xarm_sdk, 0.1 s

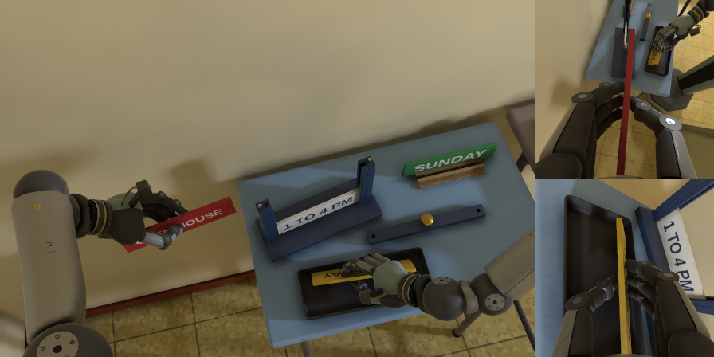R 435 -66 39, 69 31 -65, 72 -34 60, 7, tips 0 -15 145, 23 9 147, 0 10 147, -23 10 147. L 651 198 268, -13 -63 -76, -98 19 1, 2, tips 0 12 144, 23 -7 146, 0 -7 146, -23 -7 146. Camera 166 174 1187, 44 -16 -88, -53 -84 -11
right.set_servo_cartesian([434.9, -66.3, 38.8, 137.4, -27.3, 87.9])
right.set_gripper_position(47)
right.move_thumb(0.0, -15.0, 144.7)
right.move_index(23.0, 9.2, 146.9)
right.move_middle(0.0, 9.7, 146.7)
right.move_ring(-23.0, 9.7, 146.8)
left.set_servo_cartesian([650.5, 198.3, 267.7, 179.2, -40.3, -100.4])
left.set_gripper_position(14)
left.move_thumb(0.0, 12.3, 144.4)
left.move_index(23.0, -7.5, 146.5)
left.move_middle(0.0, -7.4, 146.3)
left.move_ring(-23.0, -7.4, 145.7)

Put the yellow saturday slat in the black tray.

right.set_servo_cartesian([430.5, -64.8, 38.0, 140.9, -28.4, 86.0])
right.set_gripper_position(163)
right.move_thumb(0.0, -25.6, 144.7)
right.move_index(23.0, 19.8, 146.9)
right.move_middle(0.0, 19.8, 146.7)
right.move_ring(-23.0, 21.9, 146.4)
left.set_servo_cartesian([650.5, 198.2, 267.8, 179.2, -40.3, -100.4])
left.set_gripper_position(0)
left.move_thumb(0.0, -9.9, 133.3)
left.move_index(23.0, 6.3, 140.3)
left.move_middle(0.0, 6.2, 140.4)
left.move_ring(-23.0, 6.2, 139.1)
